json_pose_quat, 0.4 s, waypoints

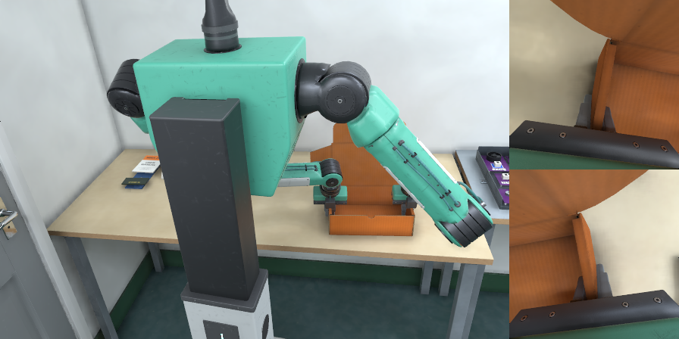R 478 -424 21, 28 3 -96, 15 -99 1, 9. L 436 -168 21, 29 5 -96, 15 -99 0, 10. Base. Camera -790 -344 925, 82 29 -50, 29 -95 -9
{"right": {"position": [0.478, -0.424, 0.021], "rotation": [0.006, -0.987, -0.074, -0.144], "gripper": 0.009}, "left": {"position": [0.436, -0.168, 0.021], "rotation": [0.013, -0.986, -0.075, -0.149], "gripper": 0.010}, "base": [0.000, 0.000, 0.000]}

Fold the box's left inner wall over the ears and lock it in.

{"right": {"position": [0.480, -0.423, 0.020], "rotation": [0.008, -0.985, -0.078, -0.153], "gripper": 0.030}, "left": {"position": [0.437, -0.169, 0.015], "rotation": [0.017, -0.984, -0.074, -0.161], "gripper": 0.000}}
